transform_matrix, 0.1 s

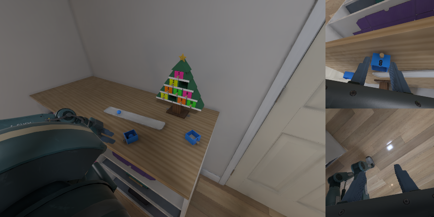R 248 -420 117, -1 0 -100, -26 -97 0, 60. L 243 503 65, 56 -25 -79, 41 91 0, 40. Base. Head 40 34. Camera 97 57 504, 63 53 -56, 64 -77 0
right matrix: 0.966 -0.259 -0.008 0.248 -0.259 -0.966 -0.003 -0.420 -0.007 0.005 -1.000 0.117; gripper: 0.060
left matrix: -0.720 0.411 0.560 0.243 0.324 0.912 -0.252 0.503 -0.614 0.000 -0.790 0.065; gripper: 0.040
base: 0.000 0.000 0.000
head: 0.698 0.595

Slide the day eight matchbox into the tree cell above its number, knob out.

right matrix: 0.966 -0.259 -0.008 0.248 -0.259 -0.966 -0.003 -0.420 -0.007 0.005 -1.000 0.118
left matrix: -0.725 0.309 0.616 0.239 0.237 0.951 -0.198 0.506 -0.647 0.002 -0.762 0.061
